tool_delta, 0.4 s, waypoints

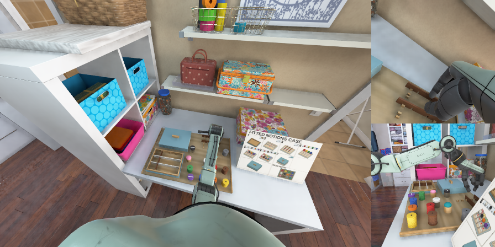R 200 774 610, 2 100 6, 30 -6 95, 3, tips 20 40 149, 21 72 150, 8 52 89, -13 48 80. Base. Head 33 46. Camera 877, 0 72 70, 100 0 0

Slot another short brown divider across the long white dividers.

R502496565499500500501t499502500i500499500m500500500r500500500 B500500500
